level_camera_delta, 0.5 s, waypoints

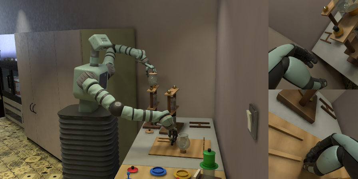R 224 675 1697, 0 100 0, 67 0 74, 9, tips 13 27 104, 18 50 106, 4 48 105. L 126 353 2309, -1 100 0, -90 0 44, 38, tips 13 -14 105, 18 -64 105, 3 -64 105. Base. Camera 697, -1 20 98, 100 3 0

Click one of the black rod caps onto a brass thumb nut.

R500490500500500500491t500505499i500497499m500498499 L500500500t500500500i500500500m500501500 B500500500
